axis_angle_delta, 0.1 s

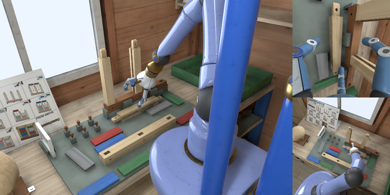R 548 -80 918, 48 17 -86, 82 -45 37, 106, tips 0 -61 147, 53 31 147, -53 31 146. Base. Camera -272 500 1519, 67 -52 -53, -63 -78 -3

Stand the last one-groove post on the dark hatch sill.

position: 0.4 0.0 -0.7; rotation: -0.53 0.64 0.55 9.9; thumb: 0.0 0.0 0.0; index: 0.0 0.0 0.0; middle: 0.0 0.0 0.0
base: 0.0 0.0 0.0
